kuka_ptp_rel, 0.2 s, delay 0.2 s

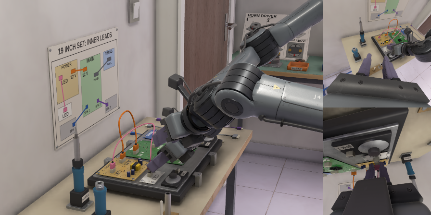R joints 54 -12 -94 56 -30 -69 -55, 542 155 83, 71 -6 -70, 9 100 0, 17. L joints -24 54 25 117 -55 0 -129, 450 361 250, 63 -53 -57, -64 -77 0, 34. Torso joints 469. Base. Camera 169 1344 645, 27 -91 -30, -96 -28 0

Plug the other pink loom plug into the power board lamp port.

R: PTP_REL {A1 0.02, A2 -0.15, A3 0.11, A4 -0.42, A5 -0.27, A6 0.65, A7 -0.40}
R: GRIP(0.0)
